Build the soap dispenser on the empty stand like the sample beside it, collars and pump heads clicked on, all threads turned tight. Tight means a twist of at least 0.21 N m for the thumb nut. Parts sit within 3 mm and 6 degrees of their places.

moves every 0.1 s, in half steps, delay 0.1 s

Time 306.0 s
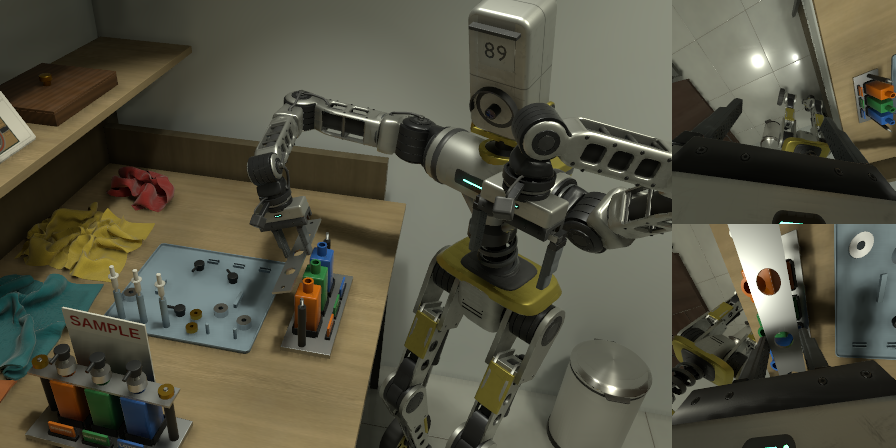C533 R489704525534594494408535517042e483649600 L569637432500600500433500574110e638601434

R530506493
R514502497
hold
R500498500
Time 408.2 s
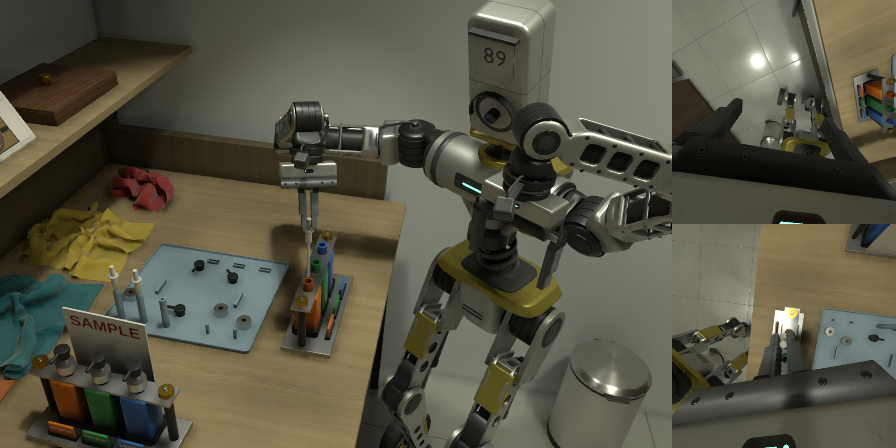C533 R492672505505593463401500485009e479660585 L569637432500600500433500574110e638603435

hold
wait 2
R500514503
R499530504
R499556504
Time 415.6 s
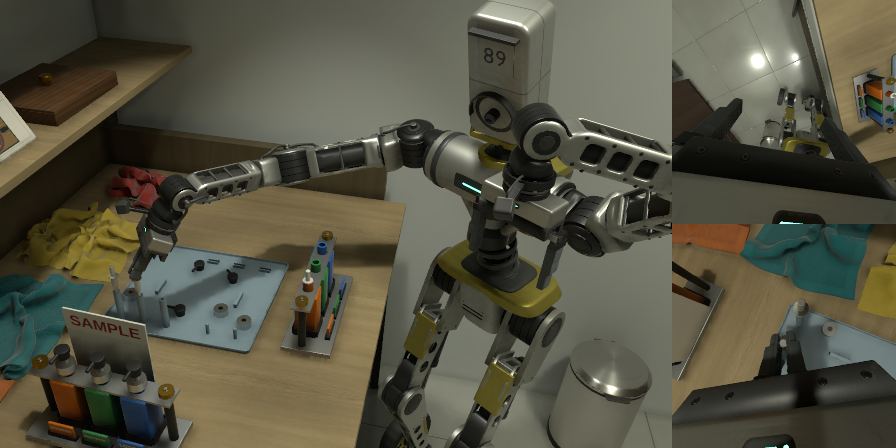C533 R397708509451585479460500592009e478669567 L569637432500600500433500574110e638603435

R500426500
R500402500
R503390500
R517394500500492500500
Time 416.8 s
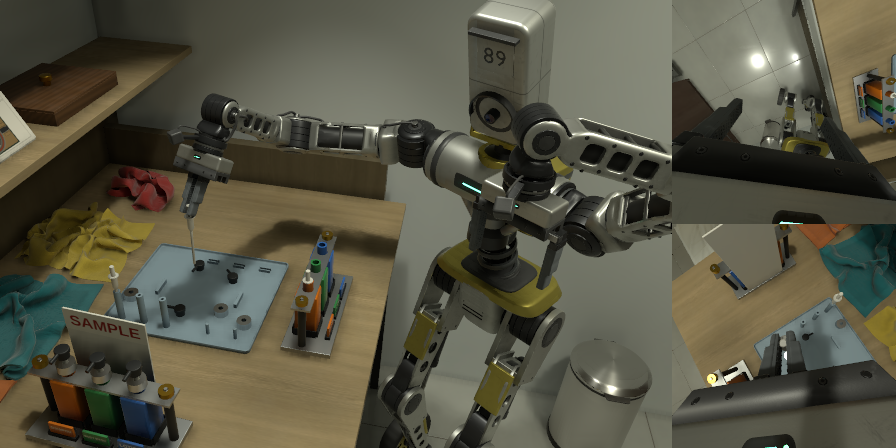C533 R440670514480584450407499536008e481661593 L569637432500600500433500574110e638603435

R633498516500430497500
R634498517501428499500
R634498517501428499500
R633498519500430497500
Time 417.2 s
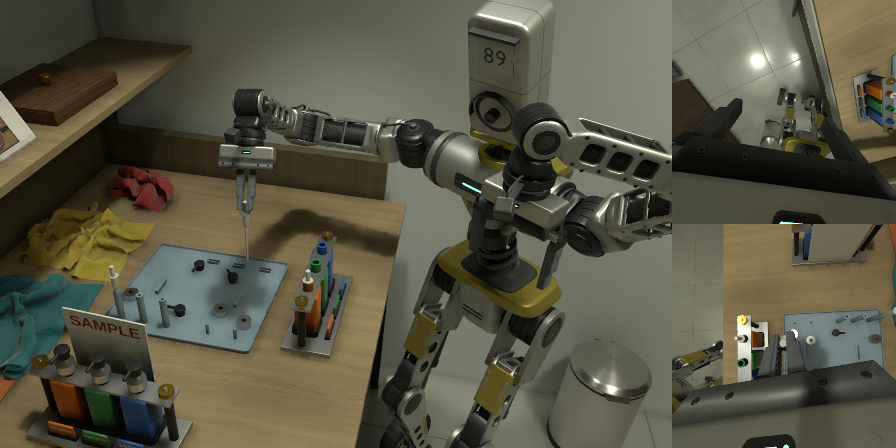C533 R469669518508585448401499484008e485660603 L569637432500600500433500574110e638603435

R629498520500432497500
R615502518500440497500
R595506515500448497500
R569508512500462497500
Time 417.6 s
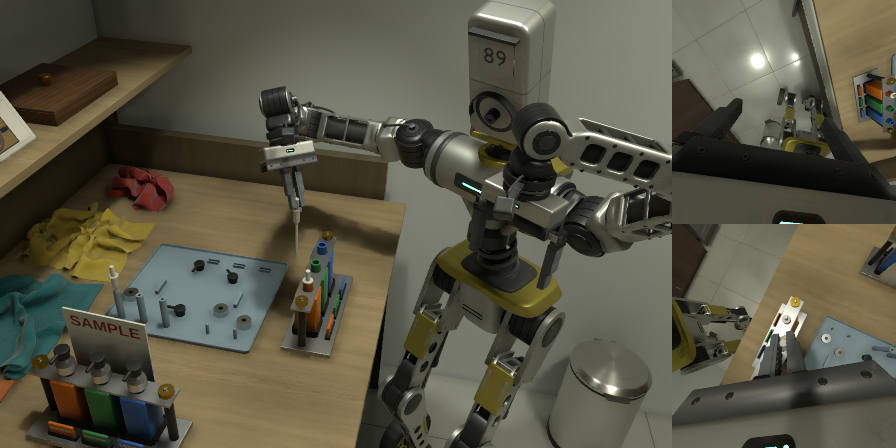C533 R490669521527585455415499447008e486660606 L569637432500600500433500574110e638603435

R545510508499476499500e504496507
R523508503499488499500
R508506500
hold
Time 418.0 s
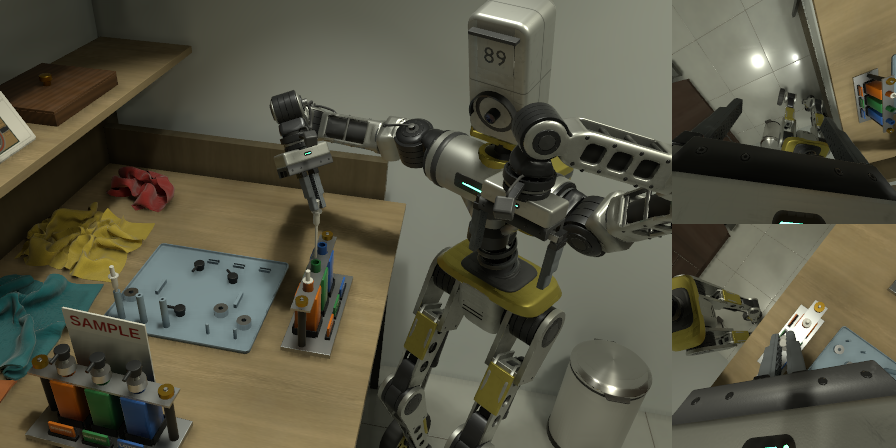C533 R497671522533585458421499438008e487660608 L569637432500600500433500574110e638603435

R500502500
hold
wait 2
R499514501501500501500
R497532503
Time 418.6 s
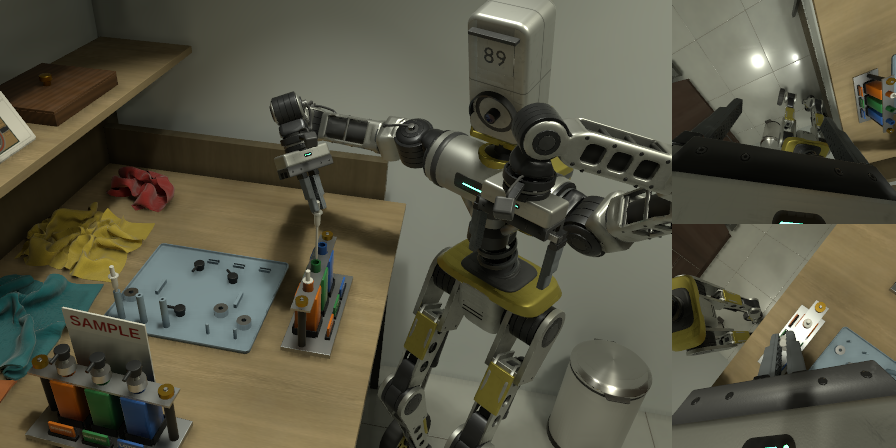C533 R497672522533585458421500438009e487660608 L569637432500600500433500574110e638603435

R497556503
R499578501
R499584501
R501576501
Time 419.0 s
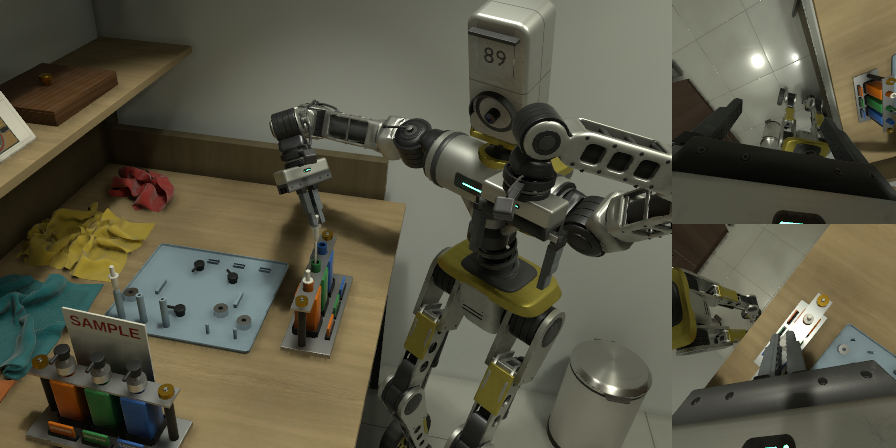C533 R496688523532585458421500438008e491660614 L569637432500600500433500574110e638603435

R501560501
R500546500
R500544500
R500544500
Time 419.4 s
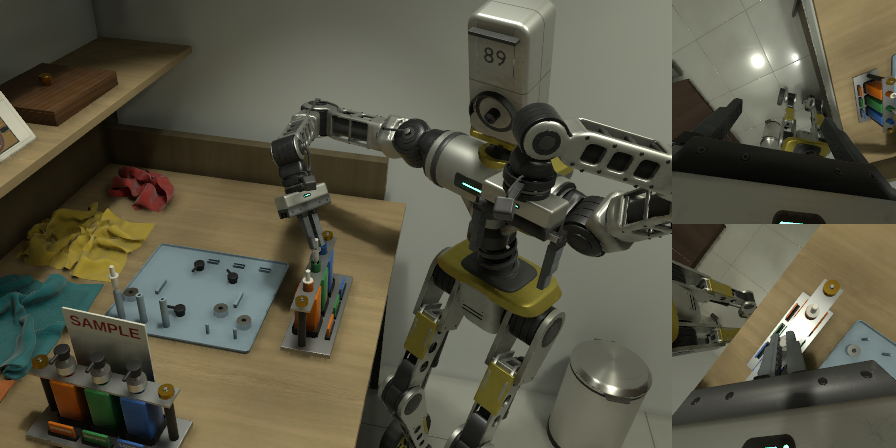C533 R496699523533585458422500438008e493661616 L569637432500600500433500574110e638603435

R499534501
R499518501
R500508500
hold
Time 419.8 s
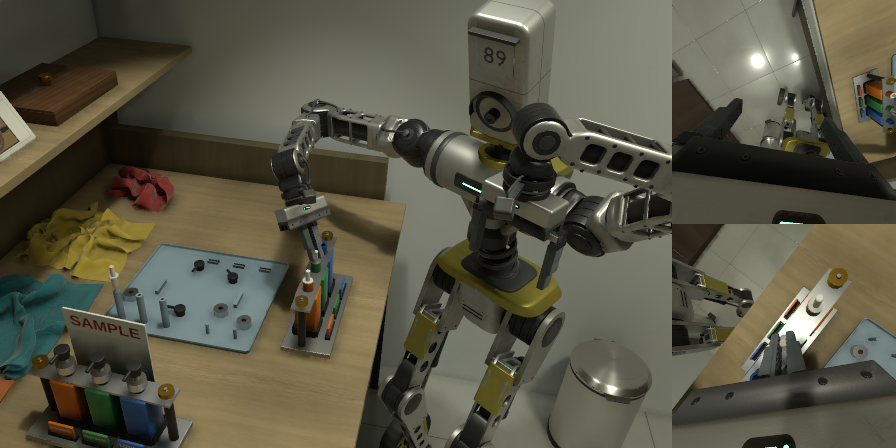C533 R496704523532585458421500438008e493661616 L569637432500600500433500574110e638603435

hold
R500500500501500499511
hold
hold
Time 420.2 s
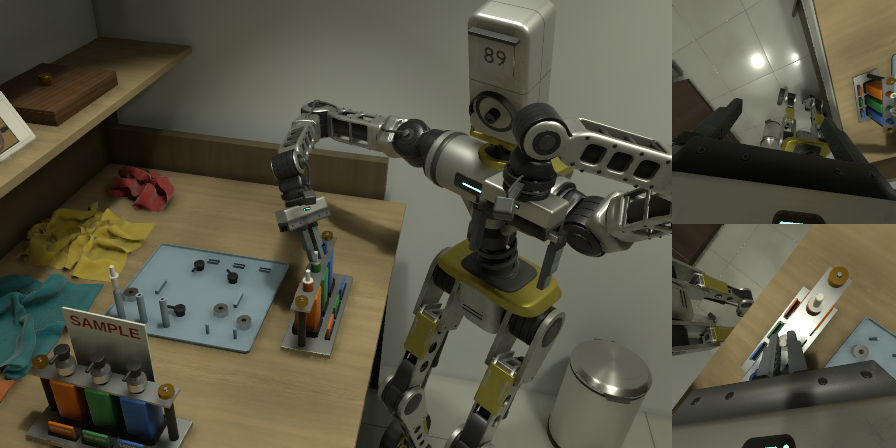C533 R496705523533585459421500438019e493662616 L569637432500600500433500574110e638603435

hold
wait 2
R500488500
R500474500
R500462500
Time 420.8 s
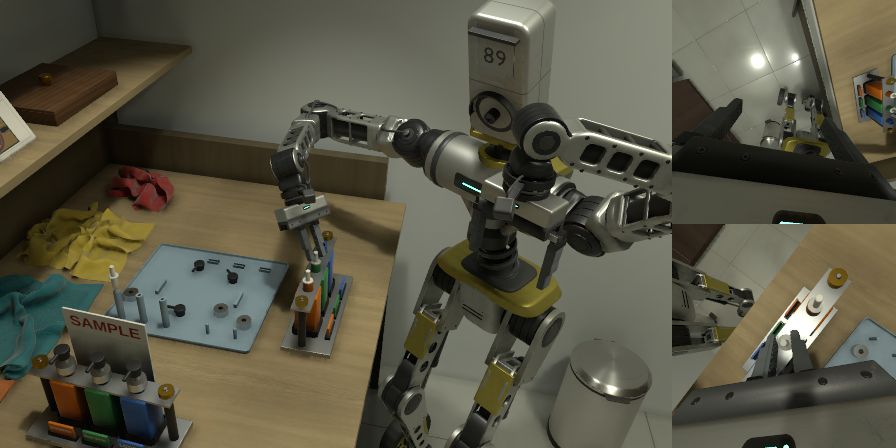C533 R496701523533585459421500438019e493661616 L569637432500600500433500574110e638603435

R500454500
R500458500
R500468500
R500484500
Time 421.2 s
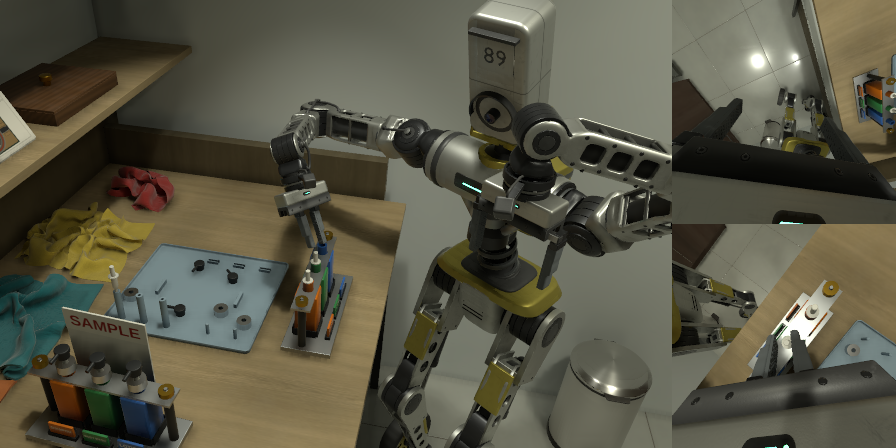C533 R496693523533585459421500438019e492661615 L569637432500600500433500574110e638603435

hold
hold
B500500501
B500500510
B500500527
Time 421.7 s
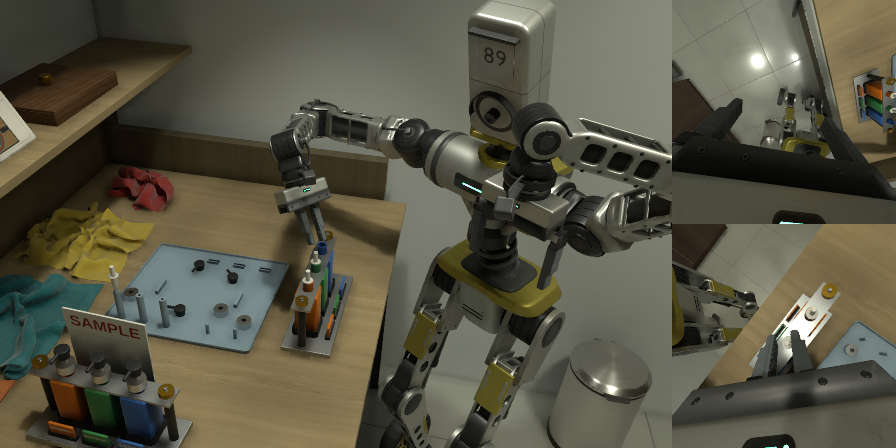C533 R497693521534585459423500436019e491661614 L571637431500600500431500572110e639603435

R501500499 L501500499 B500500545
B500500556
R501500499 L503500500 B500500560
B500500557
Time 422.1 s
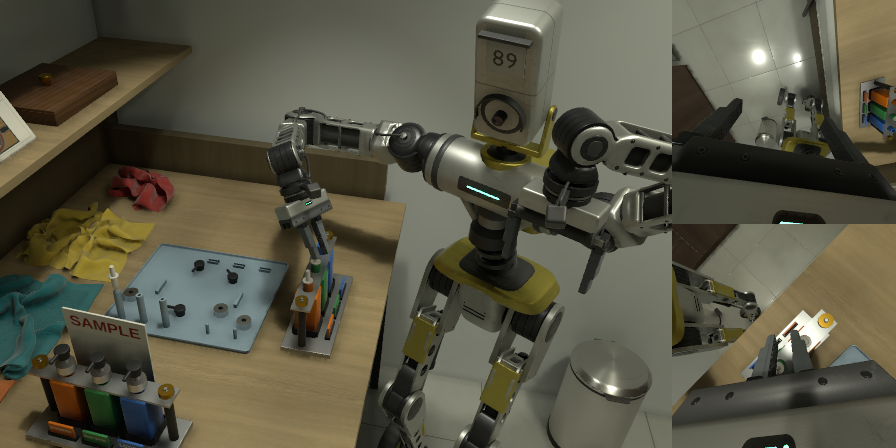C533 R500693506540585465433501426019e480661596 L587637428500600500421500562110e655603443

B500500546
B500500530
hold
R499500501 L497500500
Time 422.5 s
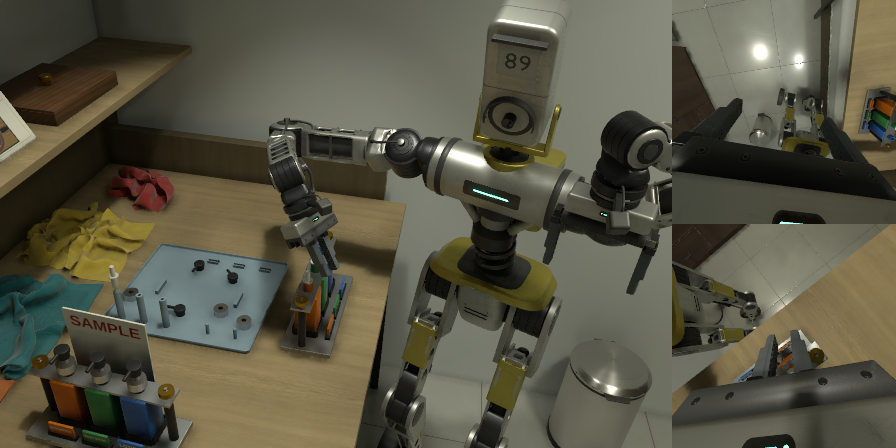C533 R504693496543585469441501420019e475661584 L598637428500600500416500554110e664603449

hold
hold
R500500500
hold
hold
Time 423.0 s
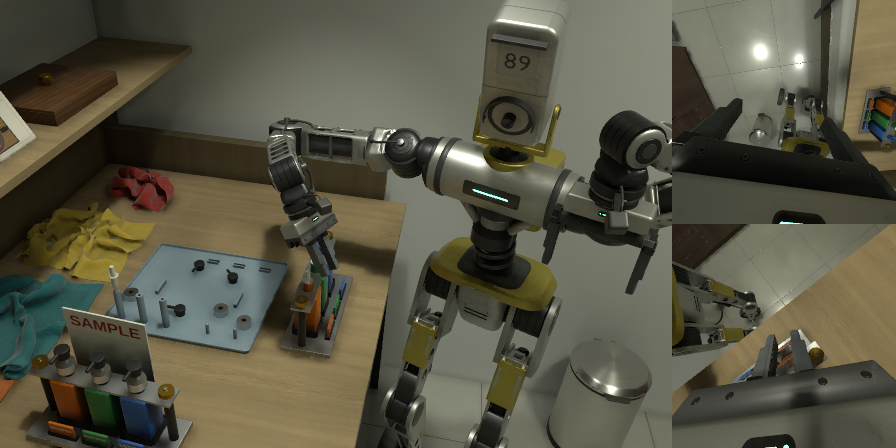C533 R504693497543585469440500420019e475661584 L598637428500600500416500554110e664603449

R486500500500508500500
R467502502500516500500
R442504505500528500500
R417504505500542500500
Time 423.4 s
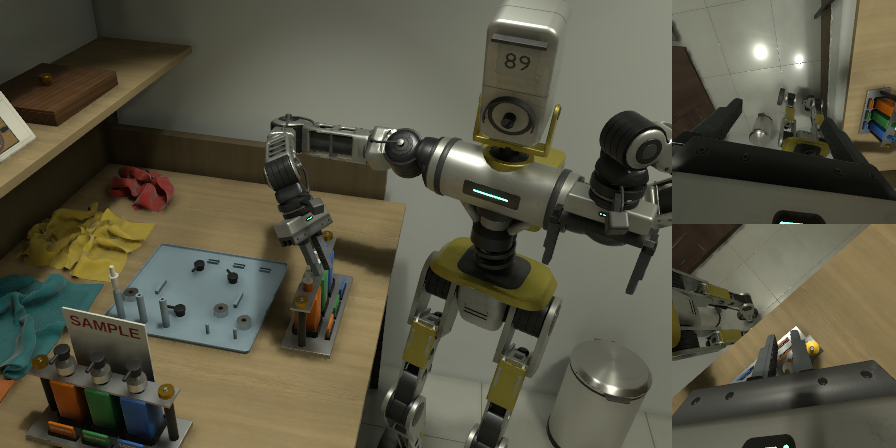C533 R494693497537585462428501431019e477658588 L598637428500600500416500554110e664603449

R391506508500554500500
R373506509500564500500
R364506512500568500500
R361508512499568501500
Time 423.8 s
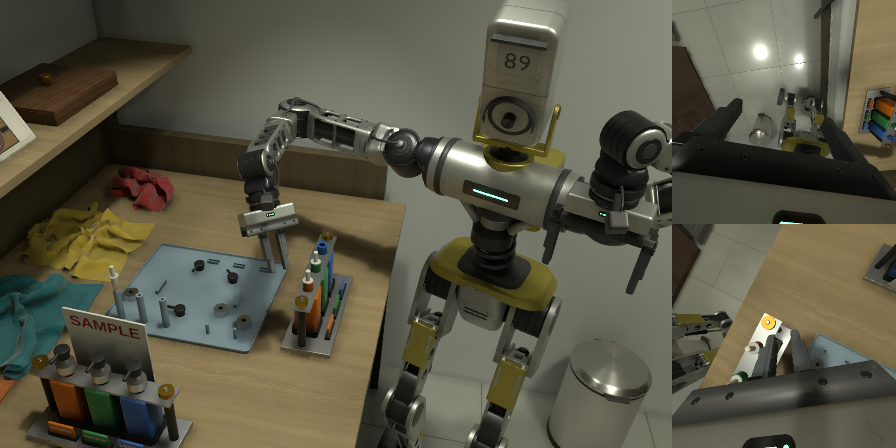C533 R470694499519585450406501466019e481650595 L598637428500600500416500554110e664603449

R360508514500568503500
R362508515501570501500
R362508515500570500500
R362508515500568500503
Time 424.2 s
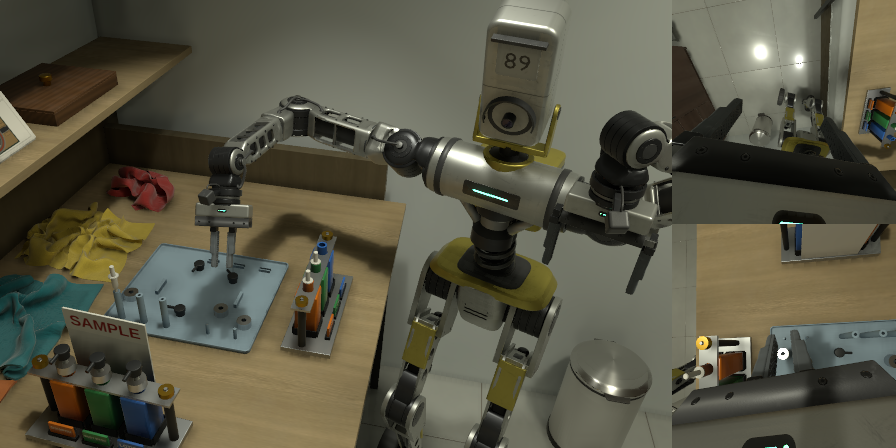C533 R439696503492585448402501517019e480652594 L598637428500600500416500554110e664603449

R362508518501568501500
R362506518500570503500
R362506518500570503500
R366508519501568501500
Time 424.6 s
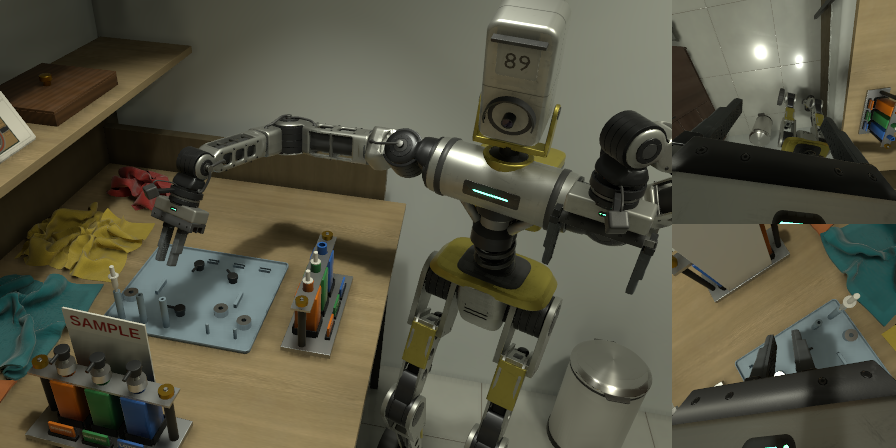C533 R409697507466585459423501564022e475663583 L598637428500600500416500554110e664603449

R380510516501562501500
R397512513501554501500
R425512510500540503500
R453512505500526503500
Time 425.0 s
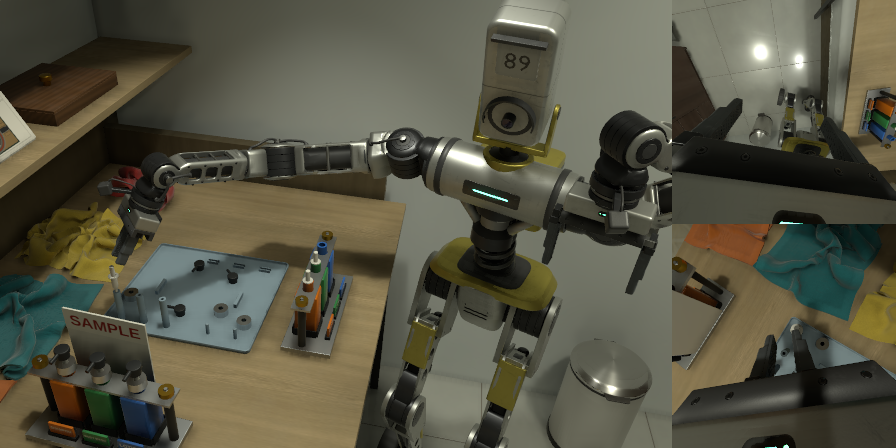C533 R385701511453585477456500590022e471667564 L598637428500600500416500554110e664603449

R476510502501514501500
R491508497
hold
hold
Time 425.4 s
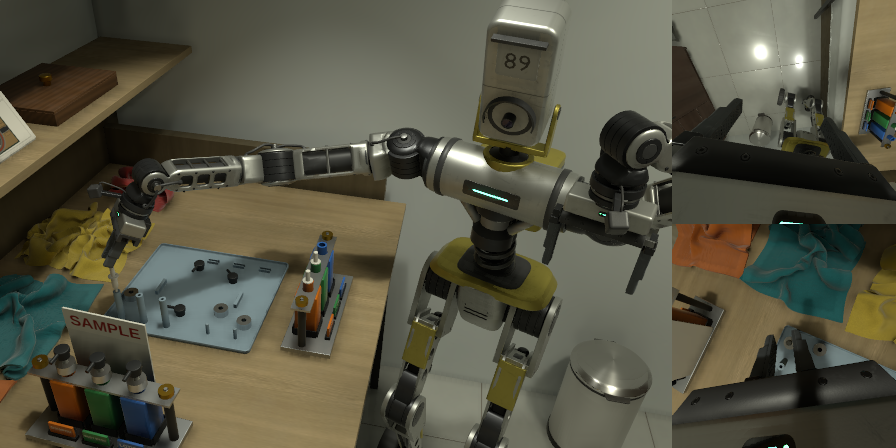C533 R383702511452585479460500592022e471667559 L598637428500600500416500554110e664603449

hold
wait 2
R500506503
R500514506
R497530506
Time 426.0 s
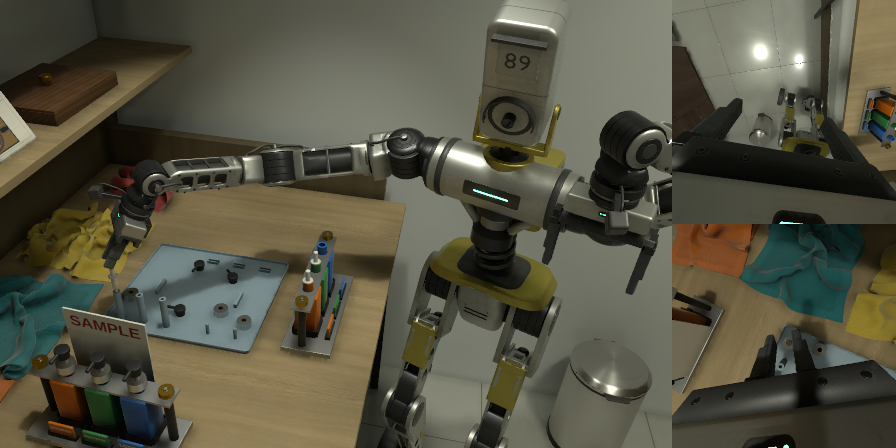C533 R383703512452585479460500592022e471667560 L598637428500600500416500554110e664603449

R499540504
R501534501
R500518500
hold
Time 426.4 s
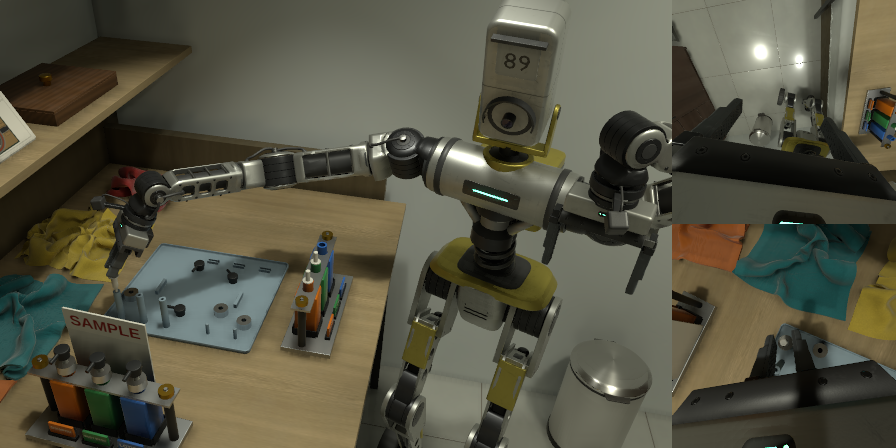C533 R383710512452585479460500592022e472670561 L598637428500600500416500554110e664603449

hold
R500500500500500500485
hold
hold
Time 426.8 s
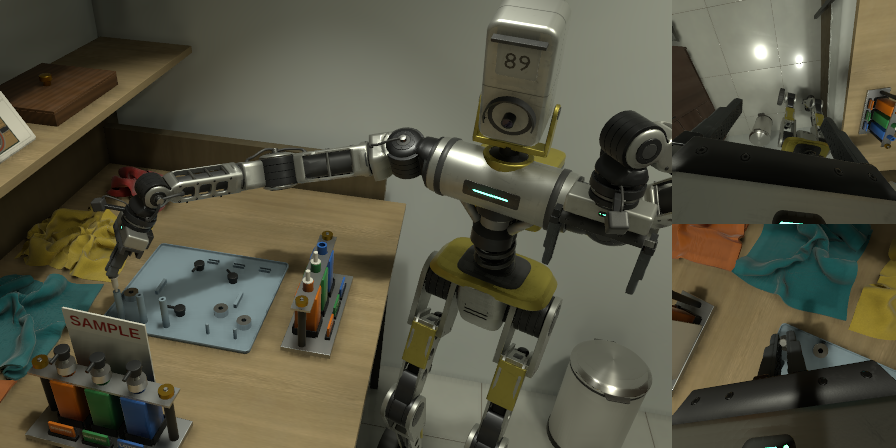C533 R383710512452585479460500591009e472670561 L598637428500600500416500554110e664603449

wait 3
R500486500
R500470500
R500446500
R500424500
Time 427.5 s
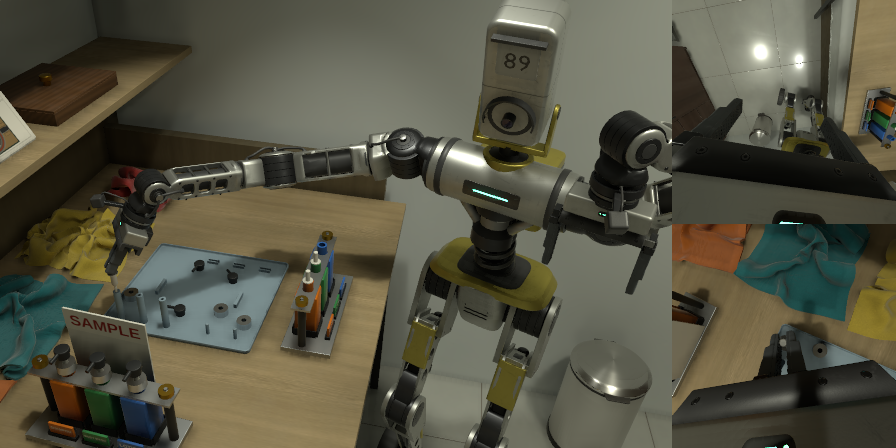C533 R383704512451585479460500592009e471667561 L598637428500600500416500554110e664603449

R501400499
R504388499500498500500
R520394503499490499500
R538410507500478500500
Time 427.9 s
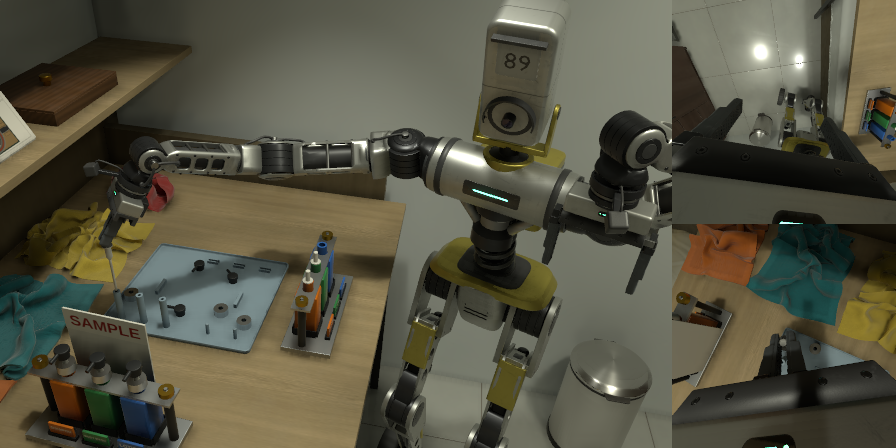C533 R385681512453585477457500590009e470659559 L598637428500600500416500554110e664603449

R561436512500462500500
R586460515500448500500
R609478520500436500500
R626490523499426499500
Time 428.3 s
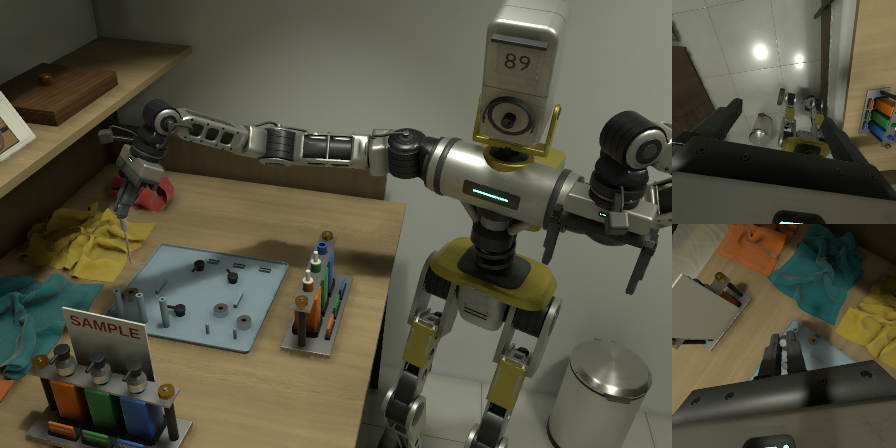C533 R400671515461585464432500573009e473658577 L598637428500600500416500554110e663603449

R636496524499422499500
R637498526499422499500
R637498526500422497500e554444584
R636496527500422497500
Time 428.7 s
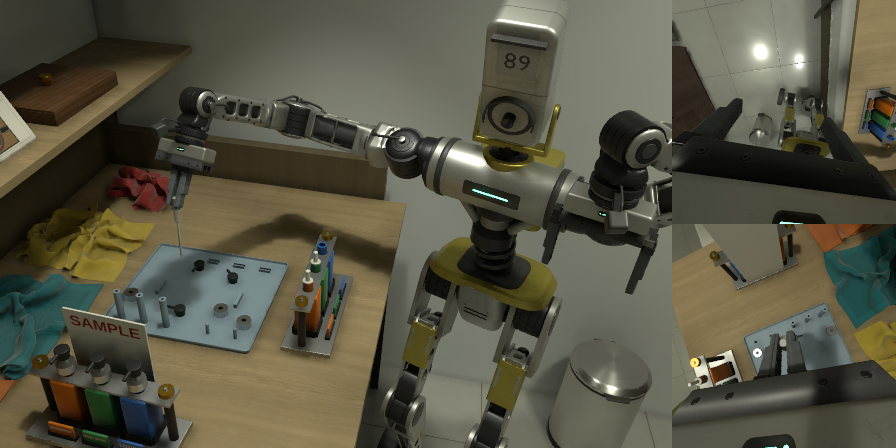C533 R428670521486585449403499525009e484647600 L598636428500600500416500554110e664603449

R636496530499422499500
R636498533500422497500
R635496534500422497500
R635496534499422499500
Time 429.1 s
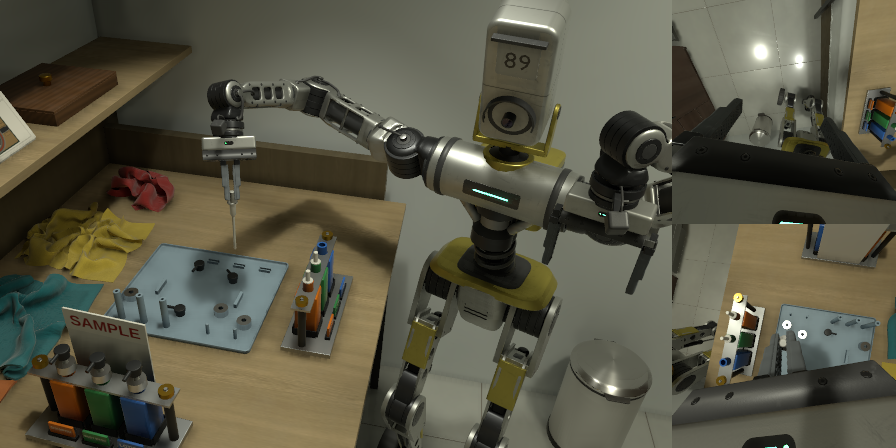C533 R458669528517585450406499467009e493641610 L598637428500600500416500554110e664603448

R635496537499422499500
R630498539501424499500
R615500535501432499500
R596504528500442497500
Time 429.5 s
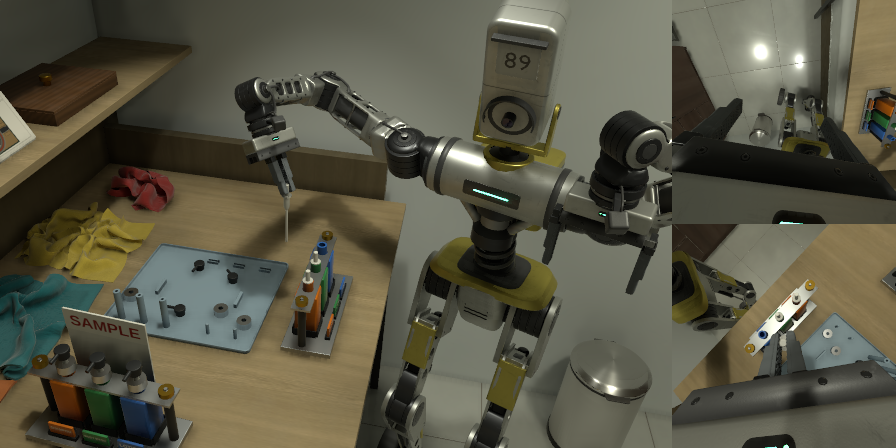C533 R486668536541585467438499422009e499641614 L598637428500600500416500554110e664603448

R571508522500456497500
R547510515501472499500
R524508507501486499500
R507508501
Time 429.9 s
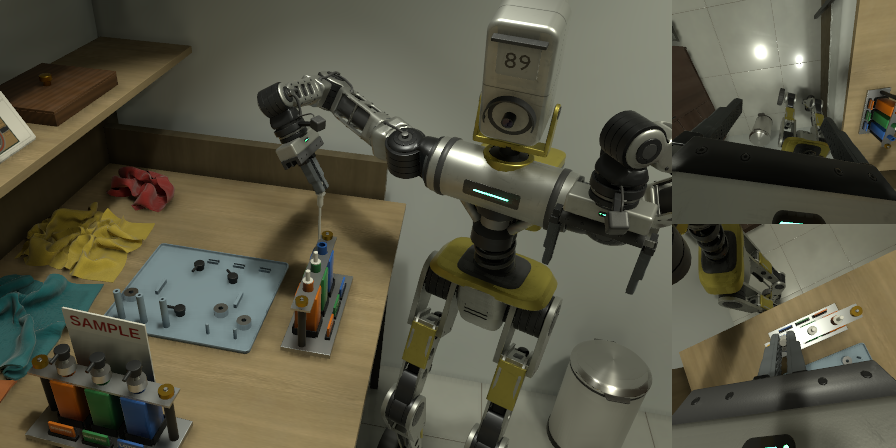C533 R500670540549585480463500407009e500641615 L598637428500600500416500554110e664603448

R501504499499498499500
R500502500
hold
hold
